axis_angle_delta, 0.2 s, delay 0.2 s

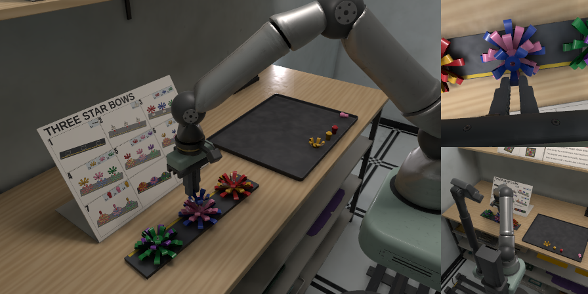R 516 338 888, 1 0 -100, 13 99 0, 11. Camera 50 863 1455, 49 -68 -53, -81 -59 0

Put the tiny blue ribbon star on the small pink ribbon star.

position: -0.1 -0.1 -2.0; rotation: -0.50 0.87 0.00 0.5; gripper: 0.6
